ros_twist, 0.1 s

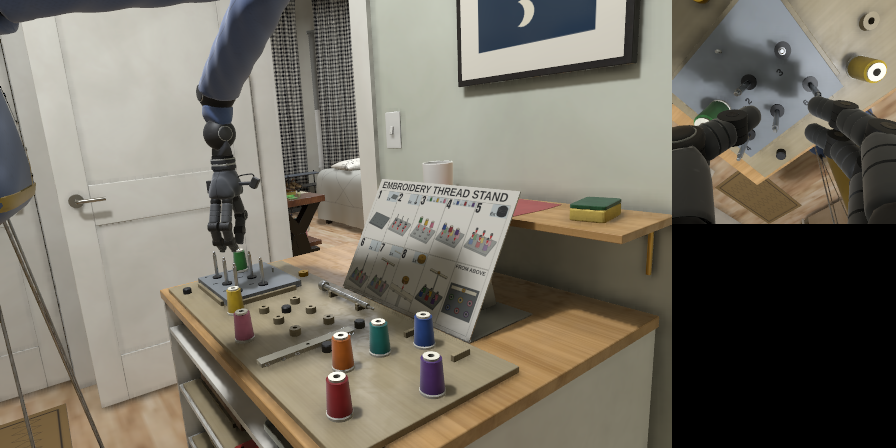R 577 55 153, 0 0 -100, -60 -80 0, 46, tips 0 -35 177, 15 33 178, -15 34 178. Camera 343 -1099 422, 40 89 -21, 90 -42 -8

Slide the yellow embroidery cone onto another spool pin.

twist: {linear: {x: -0.069, y: -0.225, z: -0.023}, angular: {x: 0.00, y: 0.00, z: 0.00}}
gripper: {position: 0.046}
thumb: {thumb_x: 0.000, thumb_y: 0.000, thumb_z: 0.000}
index: {index_x: 0.000, index_y: 0.000, index_z: 0.000}
middle: {middle_x: 0.000, middle_y: 0.000, middle_z: 0.000}
